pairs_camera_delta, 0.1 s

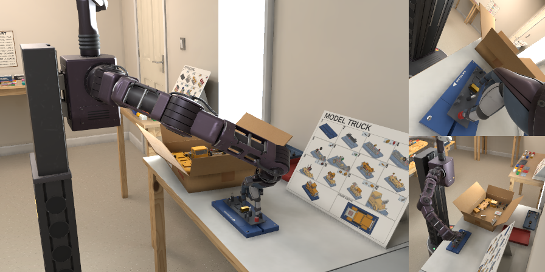R 131 202 1170, 0 95 32, -41 -29 86, 37, tips 13 6 104, 13 74 106, 5 37 62, -8 34 55, -18 33 50. Base. Camera 575, -1 -96 -28

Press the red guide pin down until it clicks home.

position x=+0 y=+2 z=+2 rotation rx=+0.0 ry=+0.0 rz=+0.0 grip=+1 thumb thumb_x=+0 thumb_y=+0 thumb_z=+0 index index_x=+1 index_y=+0 index_z=+0 middle middle_x=+0 middle_y=+0 middle_z=+0 ring ring_x=+0 ring_y=+0 ring_z=-1 little little_x=+0 little_y=+0 little_z=+0 | base forward=+0 left=+0 turn_left=+0.0
